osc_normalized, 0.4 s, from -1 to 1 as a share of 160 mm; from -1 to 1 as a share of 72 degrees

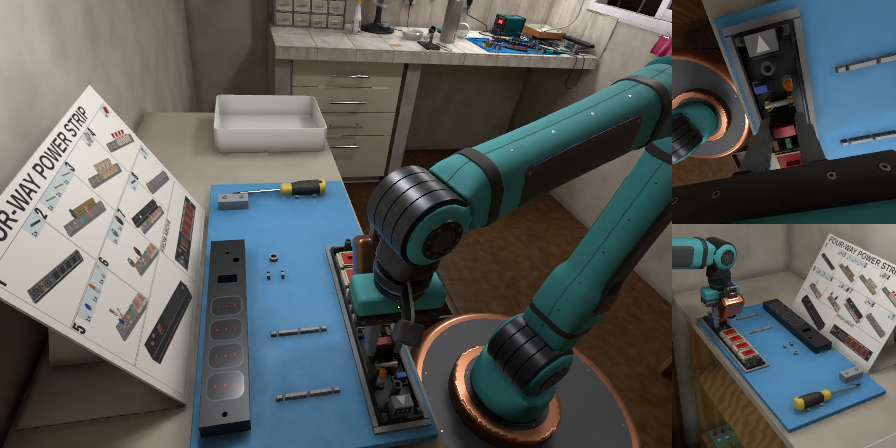R 466 159 48, 0 0 -100, 99 12 0, 27. Camera 601 490 514, -12 -78 -61, -99 9 9

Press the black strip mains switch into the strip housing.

[0.003, 0.002, 0.045, 0.000, 0.000, 0.000, 0.75]
